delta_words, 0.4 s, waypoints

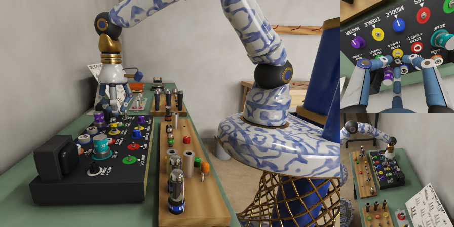R -179 175 548, 0 100 0, -74 0 -67, 27, tips 0 -21 145, 19 10 146, -19 11 145. Base. Camera 318, 0 32 95, 100 -1 0

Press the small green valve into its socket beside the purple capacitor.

R right 144 down 17 near 24 tipaway 0 open 4t500499500i501501500m498501501 B500500500
